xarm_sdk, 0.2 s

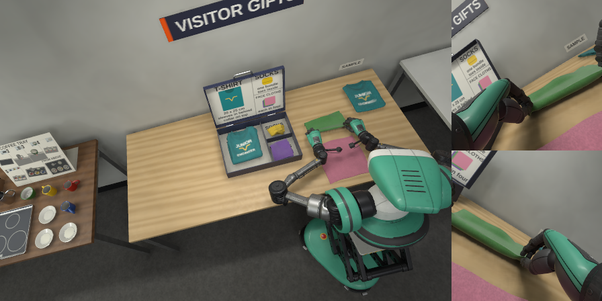R 602 -113 831, 62 11 -77, 78 -1 63, 2, tips 15 40 124, 22 56 126, 5 57 125, -13 53 123, -29 55 110. L 599 90 836, 62 -14 -77, -78 0 -63, 0, tips 13 -46 122, 21 -52 126, 4 -56 126, -13 -54 123, -29 -54 110. Base. Camera -147 583 2270, 48 4 -87, -21 -96 -16
right.set_servo_cartesian([602.0, -113.4, 831.1, 141.0, -5.2, 93.6])
right.set_gripper_position(15)
right.move_thumb(14.5, 39.7, 124.5)
right.move_index(22.0, 55.7, 126.3)
right.move_middle(4.5, 57.1, 125.4)
right.move_ring(-12.9, 52.9, 122.5)
right.move_little(-29.0, 55.3, 110.2)
left.set_servo_cartesian([598.6, 90.3, 835.8, -140.7, -6.0, -95.1])
left.set_gripper_position(0)
left.move_thumb(13.5, -45.6, 122.4)
left.move_index(20.6, -52.3, 125.7)
left.move_middle(3.8, -56.3, 126.3)
left.move_ring(-13.5, -53.7, 122.8)
left.move_little(-28.7, -54.5, 109.9)
base.move(0.0, 0.0, 0.0)

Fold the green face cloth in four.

right.set_servo_cartesian([600.9, -113.9, 833.3, 143.3, -5.3, 93.3])
right.set_gripper_position(276)
right.move_thumb(15.5, 21.7, 124.4)
right.move_index(21.0, 70.6, 126.3)
right.move_middle(3.7, 68.2, 125.3)
right.move_ring(-11.9, 67.0, 121.5)
right.move_little(-28.0, 72.3, 109.2)
left.set_servo_cartesian([598.3, 90.3, 837.0, -143.0, -6.2, -94.9])
left.set_gripper_position(254)
left.move_thumb(15.5, -23.6, 124.4)
left.move_index(20.6, -69.3, 125.7)
left.move_middle(4.1, -68.1, 125.3)
left.move_ring(-13.5, -68.7, 121.8)
left.move_little(-27.7, -71.5, 109.9)
base.move(0.1, 0.2, 0.0)
